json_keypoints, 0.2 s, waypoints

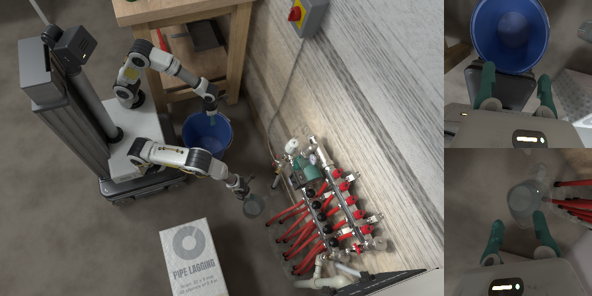R 483 -399 226, 31 -8 -95, 70 -65 28, 48. L 401 -28 461, 0 0 -100, 0 -100 0, 72. Camera 174 -757 1705, 17 40 -90, 95 -31 4
{"right": {"points": [445.1, -389.6, 339.7, 458.8, -376.4, 216.5, 506.5, -420.8, 235.8]}, "left": {"points": [401.2, -28.4, 580.8, 401.1, -74.2, 460.7, 401.1, 17.8, 460.9]}}

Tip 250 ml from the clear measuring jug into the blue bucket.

{"right": {"points": [436.2, -393.6, 313.5, 446.0, -394.4, 189.2, 501.0, -427.1, 212.3]}, "left": {"points": [401.2, -28.4, 580.8, 401.0, -74.2, 460.7, 401.1, 17.8, 460.8]}}
